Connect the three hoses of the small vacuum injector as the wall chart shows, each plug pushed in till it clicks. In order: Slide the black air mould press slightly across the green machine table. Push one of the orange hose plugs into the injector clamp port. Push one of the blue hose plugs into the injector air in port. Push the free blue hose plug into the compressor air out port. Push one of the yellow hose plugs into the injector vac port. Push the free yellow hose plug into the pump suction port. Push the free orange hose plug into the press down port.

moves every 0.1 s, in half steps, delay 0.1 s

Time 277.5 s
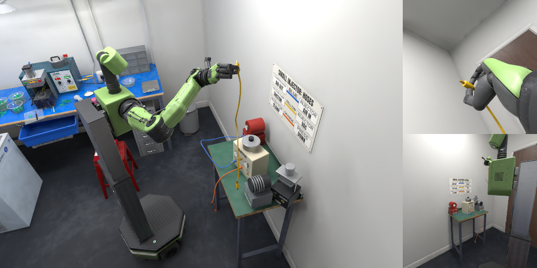C540 R530616474596494474476438426002t518533606i519556607m506545563r490543556e448663451

hold
hold
hold
hold
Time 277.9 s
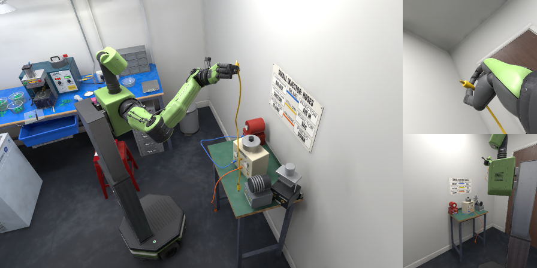C540 R530616474596494474476438426002t518533606i519556607m506545563r490543556e448663451

hold
hold
hold
hold
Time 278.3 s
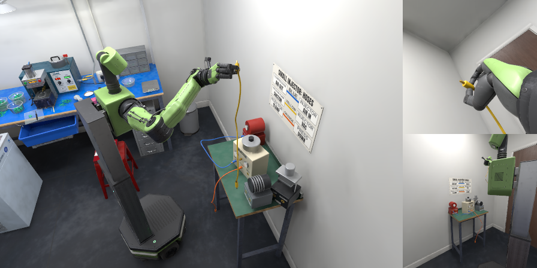C540 R530616474596494474476438426002t518533606i519556607m506545563r490543556e448663451

hold
hold
hold
hold
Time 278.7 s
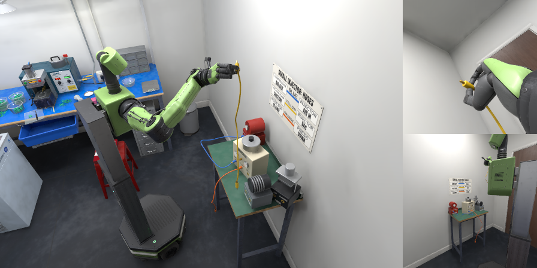C540 R530616474596494474476438426002t518533606i519556607m506545563r490543556e448663451

hold
hold
hold
hold
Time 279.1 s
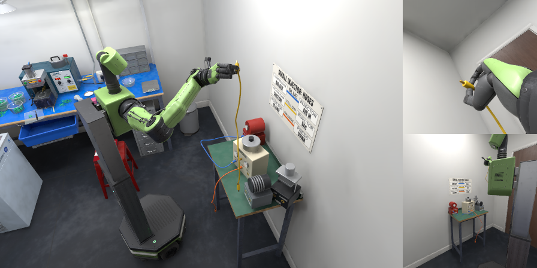C540 R530616474596494474476438426002t518533606i519556607m506545563r490543556e448663451

hold
hold
hold
hold
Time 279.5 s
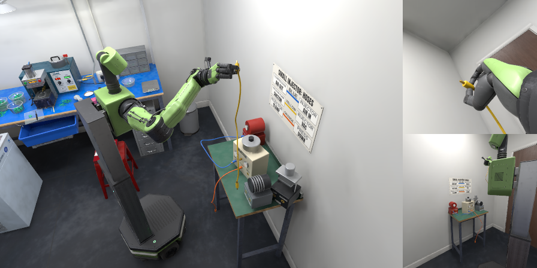C540 R530616474596494474476438426002t518533606i519556607m506545563r490543556e448663451

hold
hold
hold
hold
